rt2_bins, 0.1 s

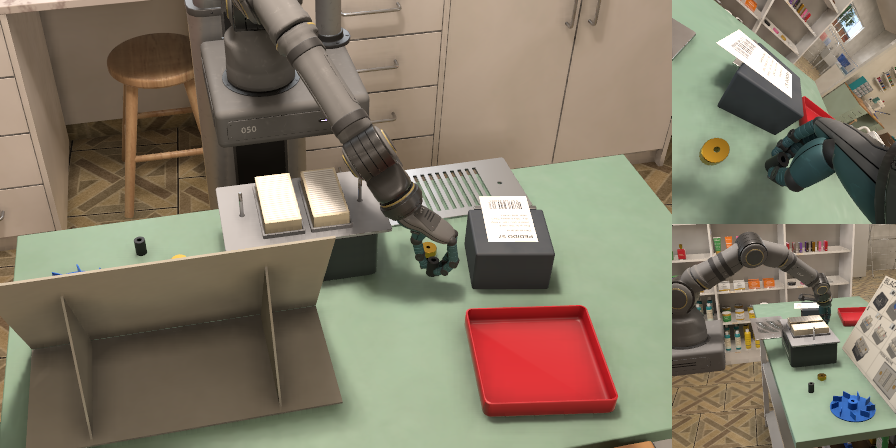R 593 182 820, -1 0 -100, 59 81 -1, 11, tips 11 26 104, 20 49 105, 5 49 105. Base. Camera 1562 -183 1748, -75 16 -64, 22 98 0

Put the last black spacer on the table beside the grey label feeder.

0 128 128 126 128 128 128 255 128 128 128 128 128 128 128 128 128 128 128 128
